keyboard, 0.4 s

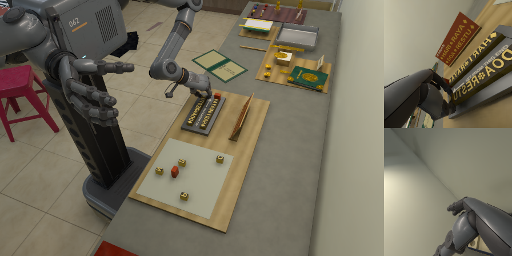R -149 327 421, 99 12 -11, -11 -4 -99, 96, tips 17 -13 122, 29 106 123, 6 107 125, -18 107 121. L 12 800 946, 19 91 38, -98 15 14, 8, tips 17 -30 124, 25 -65 126, 6 -44 68, -13 -41 60. Camera 849, -3 73 69, 100 5 0

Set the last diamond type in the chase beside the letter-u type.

L> a1 f4 s2 x8 thumb 0 3 0 index 1 -3 0
